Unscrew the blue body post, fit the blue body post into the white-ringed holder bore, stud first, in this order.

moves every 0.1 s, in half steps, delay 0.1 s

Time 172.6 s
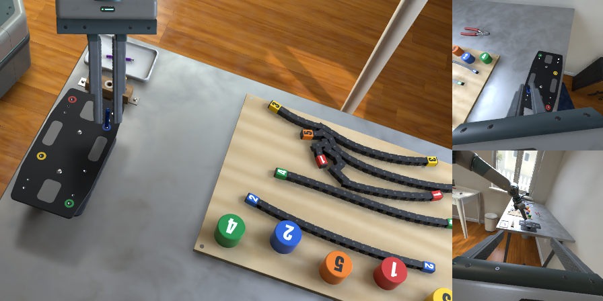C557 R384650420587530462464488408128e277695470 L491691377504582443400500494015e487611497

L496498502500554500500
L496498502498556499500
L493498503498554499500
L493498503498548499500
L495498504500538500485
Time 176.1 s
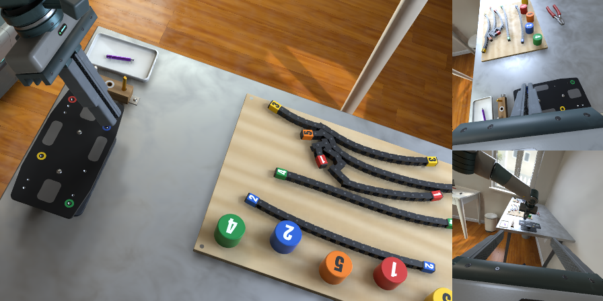C557 R384650420587530462464488408128e277696469 L493692378553582482467500405004e455612473

L499490502499510497510
L497490501499520497500
L495496504500534500500
L498504503500544500500
L499504502500550500500
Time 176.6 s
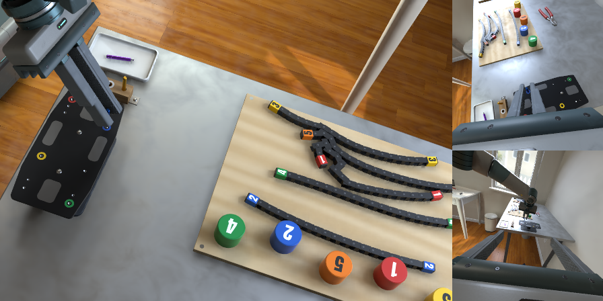C557 R383650420587530462464488408128e277696469 L493691377550582472451500413014e461608477

L498502503500554500500
L496500502499554502500
L496500502501554503500
L494500501501554503500
L496498500500554500500
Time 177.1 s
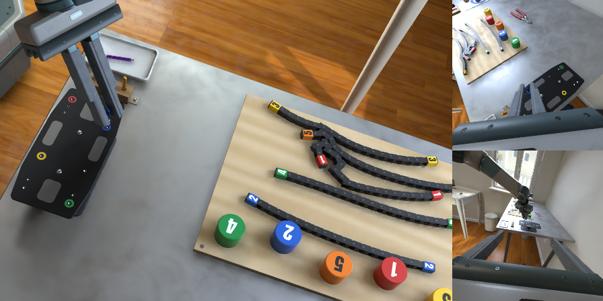C557 R384650420587530462464488408128e277696469 L492691377538582458426500433014e475605486

L496498500500556500500
L496498502499556502500
L496498502499556502500
L496498502499554502500
L496498502500554500500
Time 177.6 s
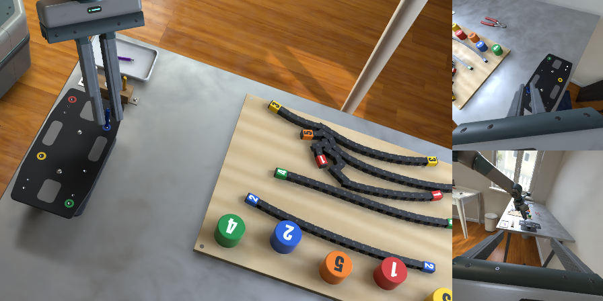C557 R384650420587530462464488408128e277696469 L492691377518582446405500468014e484606494

L496498502500554500500
L496498502500556500500
L497496501497556501500
L496498502497556501500
L496498502498554499500
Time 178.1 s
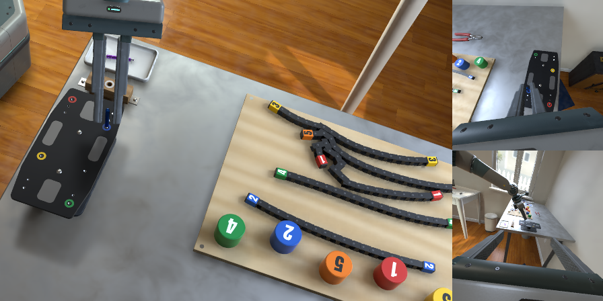C557 R384650420587530462464488408128e277696469 L492691377499582443400500501014e488613498

L493498503500554500500
L493498503500554500500
L493498503500548500500
L496498502500538500485
L496498502498518499500
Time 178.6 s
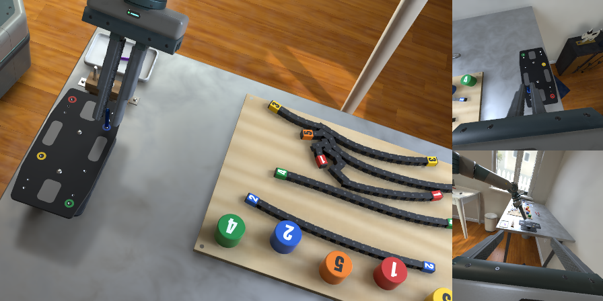C557 R384650420587530462464488408128e277696469 L491691377479582447407499536004e485621495

L499498502498494499500
L499498502498472499500
L502498501498458499500
L502498501498450499500
L502498501500448500500
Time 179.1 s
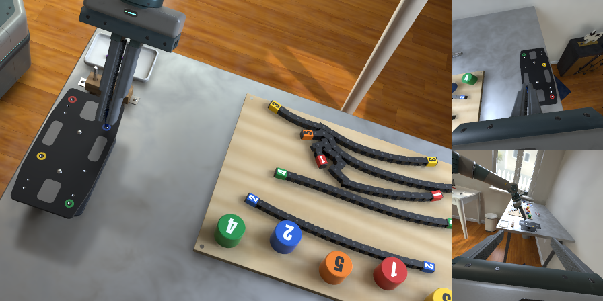C557 R384650420587530462464488408128e277696469 L491691377491582443401500516004e487618498

L502498501499446502500
L502496501499446502500e490450486
L502496501499446502500
L502496501500446500500
L502496501500446500500
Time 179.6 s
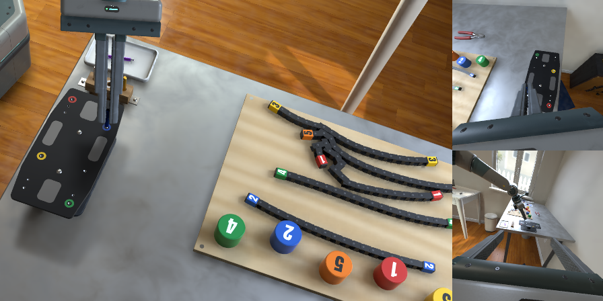C557 R384650420587530462464488408128e277696469 L492691377510582444401500483004e486608496

L503496502498446499500
L503496502498446499500
L502496504498446499500
L502496504500446500500
L502494504497446501500
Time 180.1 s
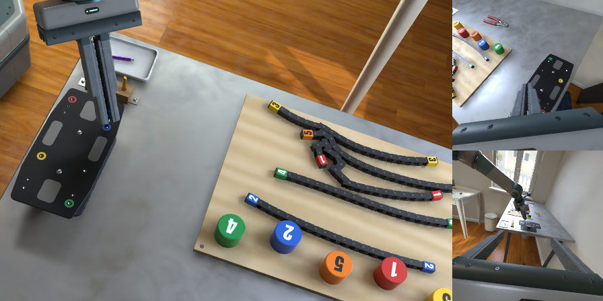C557 R384650420587530462464488408128e277696469 L492692377531582453416500446004e479604489

L502494504497444501500
L502494504498444499500
L502494504498446499500
L501492503498446499500
L501492503498446499500
